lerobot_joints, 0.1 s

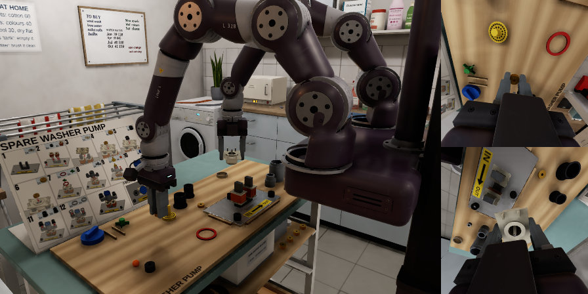R joints -21 30 24 94 0 31 -107, 438 -41 154, 1 0 -100, 77 63 1, 57. L joints 13 30 42 85 0 24 -102, 436 275 87, 0 0 -100, -100 -1 0, 20. Torso joints 825. Base. Camera -159 744 482, 61 -74 -29, -77 -63 -1
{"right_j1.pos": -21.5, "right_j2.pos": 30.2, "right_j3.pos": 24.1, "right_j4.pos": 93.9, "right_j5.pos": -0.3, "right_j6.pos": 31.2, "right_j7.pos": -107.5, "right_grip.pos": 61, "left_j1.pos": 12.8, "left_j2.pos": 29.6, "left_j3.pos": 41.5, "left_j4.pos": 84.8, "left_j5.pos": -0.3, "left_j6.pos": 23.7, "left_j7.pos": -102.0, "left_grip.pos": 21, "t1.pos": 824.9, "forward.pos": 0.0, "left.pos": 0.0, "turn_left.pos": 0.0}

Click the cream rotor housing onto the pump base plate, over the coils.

{"right_j1.pos": -25.5, "right_j2.pos": 26.8, "right_j3.pos": 26.1, "right_j4.pos": 98.4, "right_j5.pos": 0.2, "right_j6.pos": 28.6, "right_j7.pos": -86.8, "right_grip.pos": 47, "left_j1.pos": 6.0, "left_j2.pos": 24.8, "left_j3.pos": 42.6, "left_j4.pos": 89.6, "left_j5.pos": 0.7, "left_j6.pos": 23.0, "left_j7.pos": -96.2, "left_grip.pos": 15, "t1.pos": 824.8, "forward.pos": -0.1, "left.pos": 0.0, "turn_left.pos": 0.0}
